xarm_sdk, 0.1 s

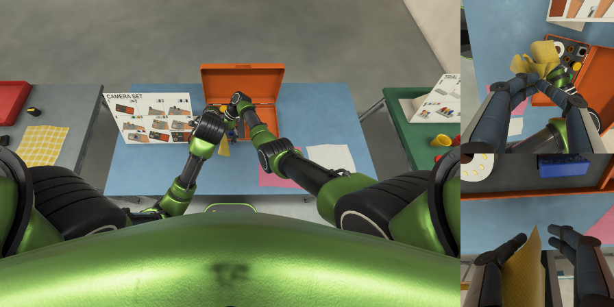R 495 15 94, -46 -3 -89, 6 -100 0, 33, tips 0 -25 146, 12 25 147, -12 25 147. L 452 62 303, 20 -2 -98, 97 11 20, 0, tips 0 7 143, 12 -5 145, -12 -6 145. Base. Head 0 69. Camera 90 0 953, 36 0 -93, 0 -100 0
right.set_servo_cartesian([494.7, 15.0, 94.1, 179.9, 27.2, 3.3])
right.set_gripper_position(223)
right.move_thumb(0.0, -25.2, 145.5)
right.move_index(11.5, 24.7, 146.5)
right.move_middle(-11.5, 25.3, 146.7)
left.set_servo_cartesian([452.2, 62.5, 302.8, 168.4, 2.3, 96.1])
left.set_gripper_position(0)
left.move_thumb(0.0, 6.9, 143.5)
left.move_index(11.5, -5.2, 145.5)
left.move_middle(-11.5, -5.8, 145.3)
base.move(0.0, 0.0, 0.0)
head.move(0.0, 68.7)

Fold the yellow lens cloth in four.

right.set_gripper_position(166)
right.move_thumb(0.0, -20.2, 145.5)
right.move_index(11.5, 19.8, 146.5)
right.move_middle(-11.5, 20.3, 146.7)
left.set_servo_cartesian([452.2, 62.6, 302.7, 168.4, 2.2, 96.1])
left.move_thumb(0.0, 2.6, 141.5)
left.move_index(11.5, -2.0, 144.1)
left.move_middle(-11.5, -2.8, 144.1)
base.move(-0.1, 0.1, 0.0)
head.move(0.0, 68.6)
